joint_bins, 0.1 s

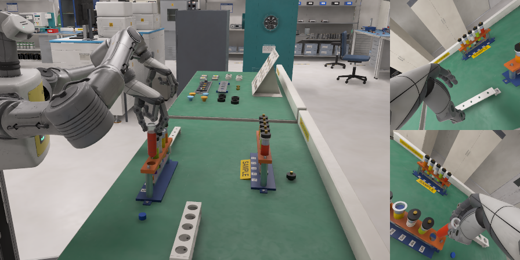R joints 81 75 -43 128 -102 107 -95, 478 -238 226, 0 0 -100, 94 -34 0, 18, tips 16 34 134, 26 68 135, 7 69 135, -11 47 60. L joints 67 67 -37 135 73 -92 62, 559 194 222, 0 0 -100, -96 27 0, 69, tips 12 -8 134, 26 -93 136, 7 -94 136, -11 -44 71. Torso joints 574. Base. Camera 397 -1249 567, 19 92 -33, 98 -21 0

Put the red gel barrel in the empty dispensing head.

128 126 127 128 127 129 130 10 128 128 128 128 128 128 128 128 128 128 128 128 128 128 128 128 128 128 128 169 128 128 128 128 128 128 128 128 128 128 128 128 128 128 128 128
